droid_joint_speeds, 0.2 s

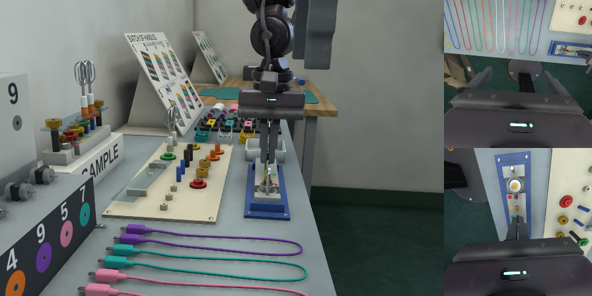R joints 90 39 -118 112 -64 -10 71, 388 -152 864, 0 0 -100, 100 0 0, 2. L joints 154 18 -147 132 -33 29 -172, 366 131 1063, 0 0 -100, 0 -100 0, 110. Torso joints 786. Base. Camera 416 529 1082, 8 -95 -29, -100 -9 2

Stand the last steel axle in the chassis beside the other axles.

[0.00, 0.00, 0.00, 0.00, 0.00, 0.00, 0.00, 0.88, 0.00, 0.00, 0.00, 0.00, 0.00, 0.00, 0.00, 0.00, 0.000, 0.000, 0.000, 0.00]
